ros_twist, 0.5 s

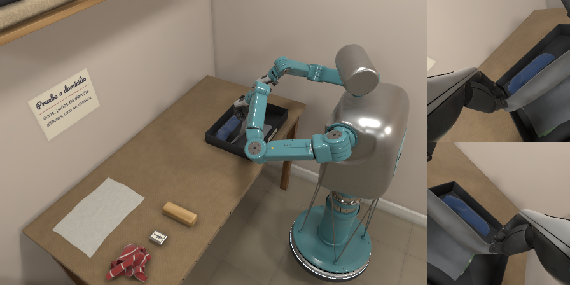R 554 -109 1017, -6 0 -100, 100 0 -6, 0, tips 14 38 126, 21 51 126, 3 49 125. L 554 101 1018, -6 0 -100, -100 0 6, 0, tips 15 -42 125, 23 -51 126, 4 -50 125. Base. Camera -50 1195 2006, 43 -60 -68, -84 -54 -6

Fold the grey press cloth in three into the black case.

right_twist: {linear: {x: -0.056, y: 0.001, z: -0.066}, angular: {x: 0.01, y: 0.10, z: 0.00}}
right_gripper: {position: 0.000}
right_thumb: {thumb_x: 0.000, thumb_y: 0.000, thumb_z: 0.000}
right_index: {index_x: 0.000, index_y: 0.000, index_z: 0.000}
right_middle: {middle_x: 0.000, middle_y: 0.000, middle_z: 0.000}
left_twist: {linear: {x: -0.056, y: 0.001, z: -0.067}, angular: {x: 0.00, y: 0.10, z: 0.00}}
left_gripper: {position: 0.000}
left_thumb: {thumb_x: 0.000, thumb_y: 0.000, thumb_z: 0.000}
left_index: {index_x: 0.000, index_y: 0.000, index_z: 0.000}
left_middle: {middle_x: 0.000, middle_y: 0.000, middle_z: 0.000}
cmd_vel: {linear: {x: 0.000, y: 0.000}, angular: {z: 0.000}}
